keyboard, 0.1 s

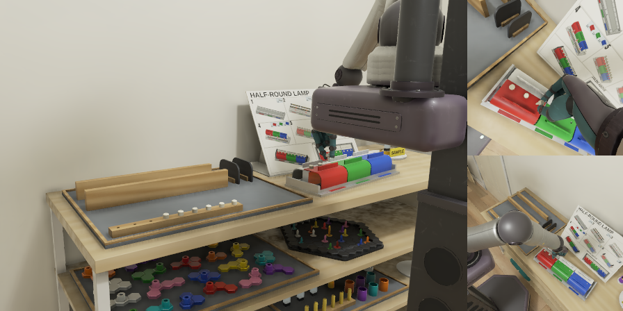R 288 276 1263, 19 94 -28, -61 34 72, 2, tips 16 34 125, 16 57 126, 7 44 66, -10 42 58, -22 41 53. Base. Camera 369, 0 22 98, 100 -1 0

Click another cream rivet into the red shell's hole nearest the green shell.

> x1 middle 0 -1 1 ring 0 -1 1
